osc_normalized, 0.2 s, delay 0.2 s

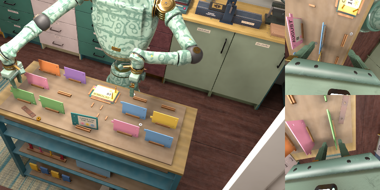R 559 -413 139, -2 0 -100, 100 0 -2, 36. L 377 207 189, -1 0 -100, -100 -1 1, 110. Base. Camera 1346 463 1166, -68 -15 -72, -31 95 10

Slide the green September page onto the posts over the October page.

[0.000, 0.000, 0.000, 0.000, 0.000, 0.000, 0.35, 0.000, 0.000, 0.000, 0.000, 0.000, 0.000, -1.00, 0.000, 0.000, 0.000]
